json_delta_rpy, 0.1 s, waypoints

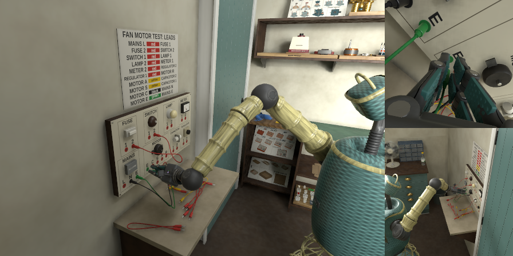R 925 50 954, 82 -52 -24, -23 -69 69, 10. Base. Camera 616 921 1500, 15 -93 -34, -99 -17 2

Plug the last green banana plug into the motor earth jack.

{"arm": {"position": {"x": -0.3, "y": -1.3, "z": -0.3}, "rotation": {"roll": 0.0, "pitch": 0.2, "yaw": -0.3}, "grip": 0.00}, "base": {"forward": -0.1, "left": 0.0, "turn_left": 0.0}}
